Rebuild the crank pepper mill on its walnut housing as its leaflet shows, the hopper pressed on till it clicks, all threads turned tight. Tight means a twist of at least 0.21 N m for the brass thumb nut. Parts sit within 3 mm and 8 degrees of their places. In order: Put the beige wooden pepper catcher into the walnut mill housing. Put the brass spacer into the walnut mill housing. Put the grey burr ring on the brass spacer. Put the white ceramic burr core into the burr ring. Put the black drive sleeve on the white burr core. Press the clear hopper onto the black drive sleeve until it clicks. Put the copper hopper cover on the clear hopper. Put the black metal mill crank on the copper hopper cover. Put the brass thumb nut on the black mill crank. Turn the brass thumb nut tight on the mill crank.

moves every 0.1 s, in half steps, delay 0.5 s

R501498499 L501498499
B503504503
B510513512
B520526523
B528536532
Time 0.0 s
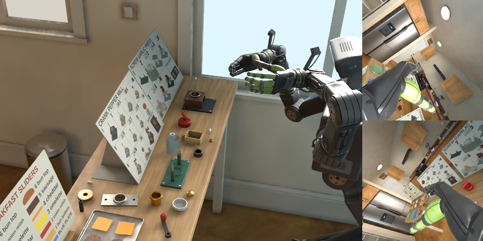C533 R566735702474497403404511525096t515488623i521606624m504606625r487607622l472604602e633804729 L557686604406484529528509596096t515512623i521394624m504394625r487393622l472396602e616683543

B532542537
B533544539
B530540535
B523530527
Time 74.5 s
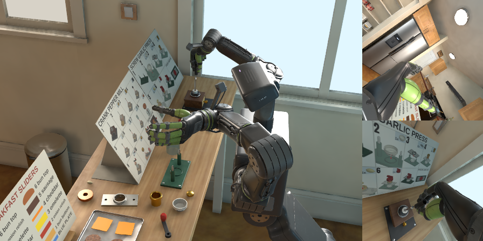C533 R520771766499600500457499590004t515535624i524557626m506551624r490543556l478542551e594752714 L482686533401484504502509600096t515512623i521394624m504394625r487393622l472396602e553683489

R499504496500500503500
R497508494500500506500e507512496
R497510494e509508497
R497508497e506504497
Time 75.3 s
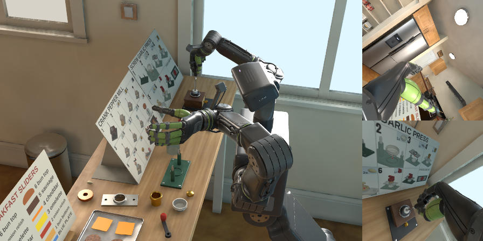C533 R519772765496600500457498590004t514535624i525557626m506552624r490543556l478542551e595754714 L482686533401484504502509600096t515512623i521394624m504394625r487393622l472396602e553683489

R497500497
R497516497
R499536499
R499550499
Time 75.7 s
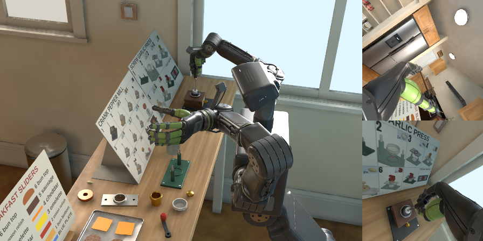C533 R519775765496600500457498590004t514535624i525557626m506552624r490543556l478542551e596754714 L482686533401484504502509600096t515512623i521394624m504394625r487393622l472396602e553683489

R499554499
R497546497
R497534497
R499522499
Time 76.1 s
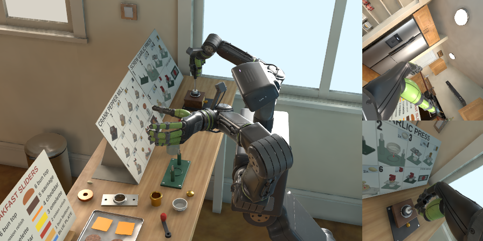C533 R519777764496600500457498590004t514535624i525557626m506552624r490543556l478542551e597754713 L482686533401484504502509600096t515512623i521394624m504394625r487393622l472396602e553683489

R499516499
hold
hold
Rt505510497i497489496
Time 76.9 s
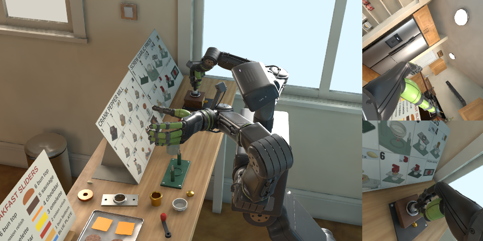C533 R519791765496600500457498590004t514535624i525556626m506552624r490543556l478542551e600754712 L482686533401484504502509600096t515512623i521394624m504394625r487393622l472396602e553683489

Rt500497500i500503500m500504500
Rt500495500i500505500m500506500
Rt501482500i500517499m500522500r500498503l500499501
Rt501472501i500525500m500531501r500497504l501498505
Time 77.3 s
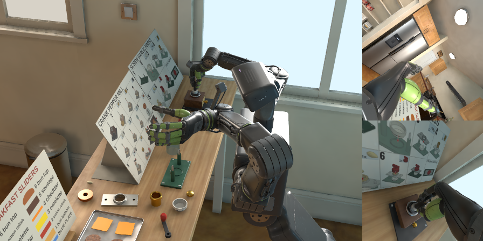C533 R519791765496600500457498590005t514534624i525557626m506552624r490543556l478542551e600754712 L482686533401484504502509600096t515512623i521394624m504394625r487393622l472396602e553683489

Rt501474500i499528499m500527501r500498507l500499504
Rt500485500i499518500m500519500l500499503
Rr500500503l500500502
Rr500500502
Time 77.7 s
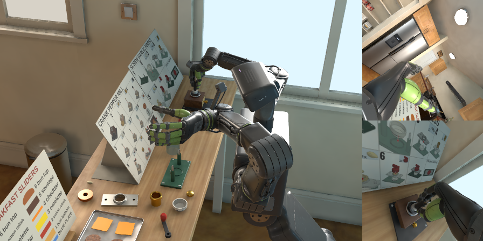C533 R519791765496600500457498590011t514531624i525560626m506555624r490543556l478542551e600754712 L482686533401484504502509600096t515512623i521394624m504394625r487393622l472396602e553683489

Rm500502500r500500502l501500502
Rr500500502
Rr500500502l500500502
R499496499
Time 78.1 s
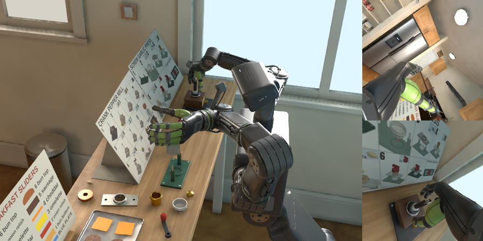C533 R519791765496600500457498590068t515504624i524589625m506586625r490541562l478540555e600754712 L482686533401484504502509600096t515512623i521394624m504394625r487393622l472396602e553683489

R499486499
R500474497
R499460496l501499501
R497448494
R495436489500496500500e486504505
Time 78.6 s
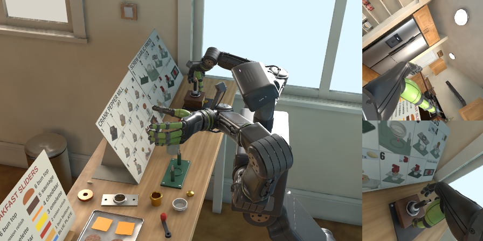C533 R519791765496600500457498590073t515503624i524591626m506591625r490540566l478540558e600754712 L482686533401484504502509600096t515512623i521394624m504394625r487393622l472396602e553683489

R491434476499490501500
R480456442496476507500
R472486407493464510500
R470504390491456511500
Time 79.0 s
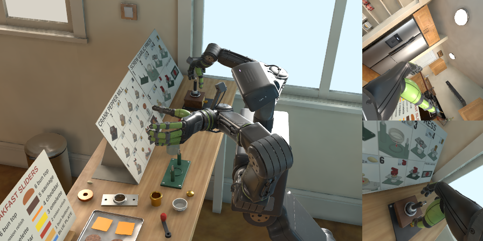C533 R519783764496600500457498590073t515503624i524591626m506591625r490540566l479539559e599754712 L482686533401484504502509600096t515512623i521394624m504394625r487393622l472396602e553683489

R467512385488452511500e520518489
R463516383486452511500
R460518383484452510500
R463522383486452508500
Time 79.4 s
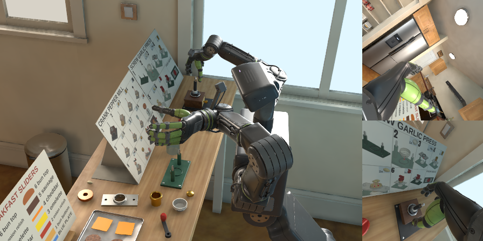C533 R515774753492600497443498582073t515503624i524591626m506591625r490540566l479539560e600755712 L482686533401484504502509600096t515512623i521394624m504394625r487393622l472396602e554683489

R463522383484452507500e490506504
R463526383483452505500e480504508
R462526385483452505500e477498511
R463528389484454504500e469490513
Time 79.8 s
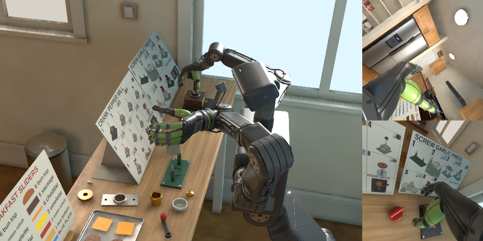C533 R509777731488598487421498561073t515503624i524591626m506591625r490540566l479539560e603757710 L482686533401484504502509600096t515512623i521394624m504394625r487393622l472396602e553682489

R464532393484456501500e459484517
R468534406484460501500e454484516
R472532419486466500500e454490513
R479528437490474501500e462486512
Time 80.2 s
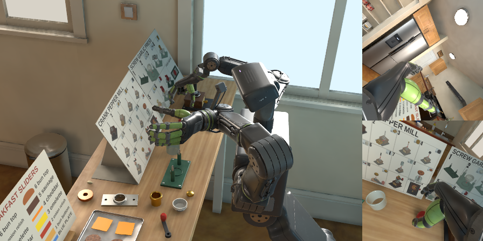C533 R500782703491595471403499525073t515503624i524591626m506591625r490540566l479539560e600758712 L482686533401484504502509600096t515512623i521394624m504394625r487393622l472396602e554683489

R484524454493480501500e469486508
R492516474496490498500e482496504
hold
R499498499500500500500
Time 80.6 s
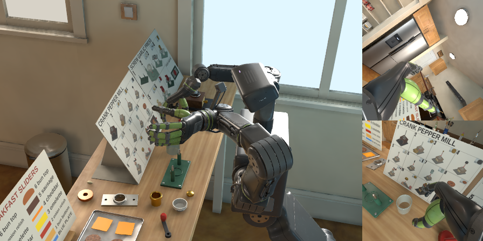C533 R494789683501592460400500496073t515503624i524591626m506591625r490540566l479539560e590755715 L482686533401484504502509600096t515512623i521394624m504394625r487393622l472396602e554683489

hold
hold
hold
hold
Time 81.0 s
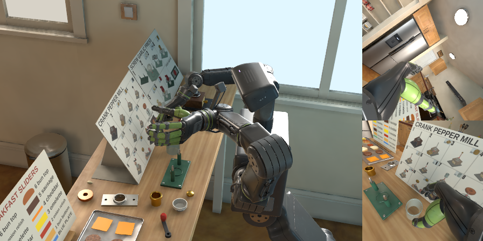C533 R491793677505590458401499486073t515503624i524591626m506591625r490540566l479539560e586753716 L482686533401484504502509600096t515512623i521394624m504394625r487393622l472396602e553683489

R503514492
R505530485
R503534483
R502530484
R502526484
R502522487
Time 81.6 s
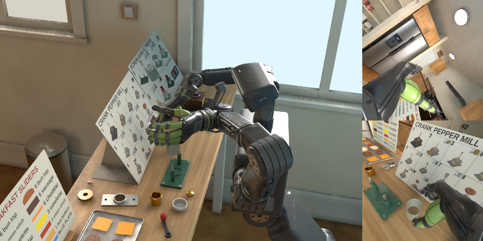C533 R491793677505590458401499486073t515503624i524591626m506591625r490540566l479539560e586753716 L482686533401484504502509600096t515512623i521394624m504394625r487393622l472396602e554683489

R500512492
hold
hold
hold
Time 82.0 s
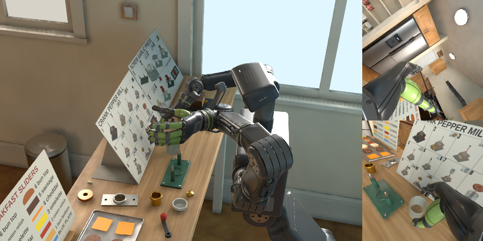C533 R492799674505590458401499486073t515503624i524591626m506591625r490540566l479539560e586753716 L482686533401484504502509600096t515512623i521394624m504394625r487393622l472396602e554683489

hold
Rt500505500i500496500m500495500
hold
Rt500505500i500496500m500495500
